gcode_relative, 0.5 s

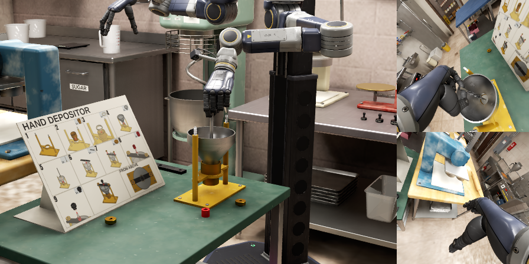R 483 -238 1198, 0 0 -100, 100 0 0, 96, tips 15 -12 123, 21 106 124, 4 106 125, -13 107 122, -28 104 102. L 447 407 1011, 4 4 -100, -72 -69 -6, 1, tips 17 -35 106, 19 -55 108, 6 -45 63, -10 -42 56, -22 -42 50. Base. Camera 1233 1873 1419, -44 -86 -26, -89 45 0

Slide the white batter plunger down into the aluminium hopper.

T2 G91 G1 X0.1 Y0.0 Z-3.4 A0.0 B0.0 C0.0 S0.0
T2 M100 (thumb) 1.3 0.0 0.5
T2 M100 (ring) 0.5 -1.5 -0.7
